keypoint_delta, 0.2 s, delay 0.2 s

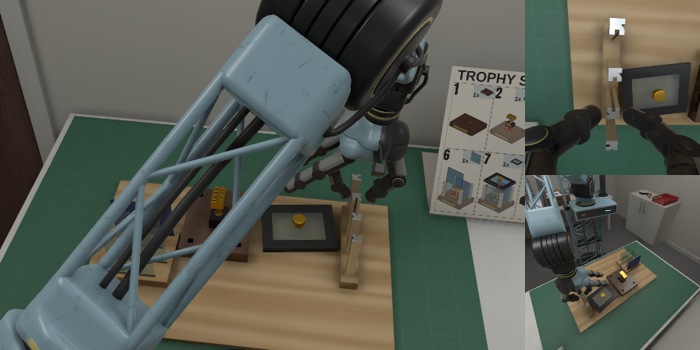R 200 814 808, -6 100 0, -99 -6 12, 25, tips 0 -25 176, 30 125 157, 0 23 178, -30 125 157. Camera 963, 2 70 72, 100 -3 0

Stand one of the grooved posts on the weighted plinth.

R500520501475499502524501496t500508500i500500500m500490500r500500500
